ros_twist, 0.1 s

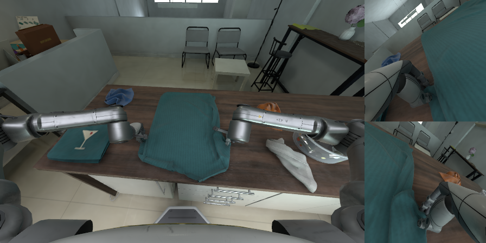R 500 -256 868, -1 1 -100, 84 -55 -1, 16, tips 14 25 135, 25 56 136, 6 58 136, -11 58 132. L 510 227 867, 0 0 -100, -100 -7 0, 9, tips 16 -34 134, 25 -59 136, 7 -59 135, -11 -56 132. Base. Head 0 49. Camera 131 0 1444, 66 0 -75, 0 -100 0

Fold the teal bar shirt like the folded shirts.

right_twist: {linear: {x: 0.000, y: 0.000, z: 0.000}, angular: {x: 0.00, y: 0.00, z: 0.00}}
right_gripper: {position: 0.009}
right_thumb: {thumb_x: 0.000, thumb_y: 0.000, thumb_z: 0.000}
right_index: {index_x: 0.000, index_y: 0.000, index_z: 0.000}
right_middle: {middle_x: 0.000, middle_y: -0.025, middle_z: 0.001}
right_ring: {ring_x: 0.000, ring_y: -0.025, ring_z: 0.000}
left_twist: {linear: {x: 0.000, y: 0.000, z: 0.000}, angular: {x: 0.00, y: 0.00, z: 0.00}}
left_gripper: {position: 0.000}
left_thumb: {thumb_x: 0.000, thumb_y: 0.000, thumb_z: 0.000}
left_index: {index_x: 0.000, index_y: 0.014, index_z: 0.001}
left_middle: {middle_x: 0.000, middle_y: 0.022, middle_z: 0.000}
left_ring: {ring_x: 0.000, ring_y: 0.000, ring_z: 0.000}
cmd_vel: {linear: {x: 0.000, y: 0.000}, angular: {z: 0.00}}
head: {pan: 0.00, tilt: 0.00}
